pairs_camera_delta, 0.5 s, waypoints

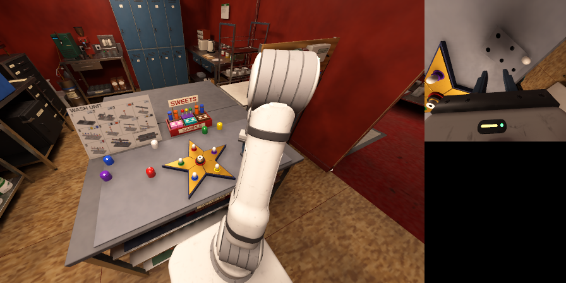R 188 53 759, -1 73 68, 93 26 -27, 34. Base. Camera 1529, 0 -74 -68

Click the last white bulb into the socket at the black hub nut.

position x=+83 y=+31 z=-4 rotation rx=-0.2 ry=+0.3 rz=-0.3 | base forward=+0 left=+0 turn_left=+0.0
